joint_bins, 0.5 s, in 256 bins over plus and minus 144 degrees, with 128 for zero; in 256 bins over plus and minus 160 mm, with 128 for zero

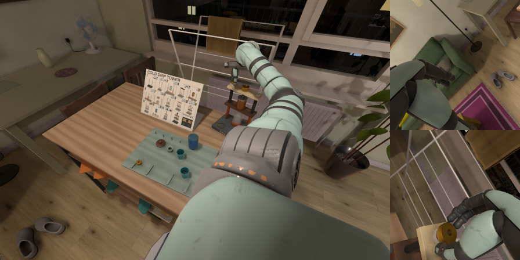R joints -22 72 44 63 74 -78 45, 192 -839 283, 0 -1 -100, 39 -92 1, 32, tips 13 17 104, 20 61 105, 5 61 105. L joints 81 86 -47 106 118 -103 73, 460 317 527, 0 0 -100, -100 0 0, 81, tips 13 10 103, 18 -89 104, 3 -90 105. Torso joints 424. Base. Head -63 46. Camera 29 -74 698, 31 -62 -72, -89 -46 0

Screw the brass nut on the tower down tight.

128 128 128 128 128 128 128 67 128 132 128 128 123 128 128 123 128 128 128 128 128 128 128 128 255 128 128 128 128 128 128 128 128 128 128 128 128 128 128 128
